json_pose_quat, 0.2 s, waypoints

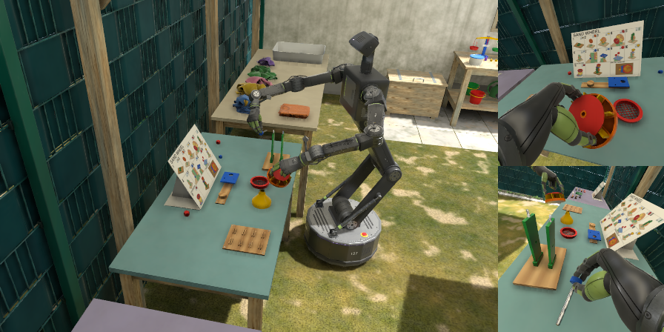R 605 -67 145, -31 28 -91, 55 83 6, 8, tips 15 34 124, 23 57 126, 6 57 125, -10 43 56, -22 42 51. L 587 468 177, 20 -44 -88, -98 -15 -14, 82, tips 15 2 124, 23 -96 125, 6 -96 125, -10 -43 56, -22 -42 51. Base. Camera 1016 2191 1282, -13 -85 -52, -99 14 2
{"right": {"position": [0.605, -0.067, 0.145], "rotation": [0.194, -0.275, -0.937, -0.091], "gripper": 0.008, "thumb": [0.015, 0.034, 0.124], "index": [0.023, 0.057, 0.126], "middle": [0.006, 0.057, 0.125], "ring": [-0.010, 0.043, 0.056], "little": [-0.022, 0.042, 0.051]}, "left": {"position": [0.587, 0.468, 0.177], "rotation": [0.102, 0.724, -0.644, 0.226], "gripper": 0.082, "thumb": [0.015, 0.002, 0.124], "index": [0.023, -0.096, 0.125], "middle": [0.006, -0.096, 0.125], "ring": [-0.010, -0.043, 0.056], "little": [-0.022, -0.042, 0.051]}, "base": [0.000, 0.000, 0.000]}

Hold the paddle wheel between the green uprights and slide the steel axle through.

{"right": {"position": [0.611, -0.058, 0.141], "rotation": [0.236, -0.361, -0.888, -0.163], "gripper": 0.000, "thumb": [0.017, 0.049, 0.120], "index": [0.022, 0.049, 0.123], "middle": [0.006, 0.050, 0.121], "little": [-0.021, 0.041, 0.052]}, "left": {"position": [0.601, 0.422, 0.212], "rotation": [0.152, 0.701, -0.611, 0.335], "gripper": 0.068, "thumb": [0.018, -0.042, 0.119], "index": [0.022, -0.070, 0.125], "middle": [0.006, -0.074, 0.123], "ring": [-0.011, -0.044, 0.055]}}
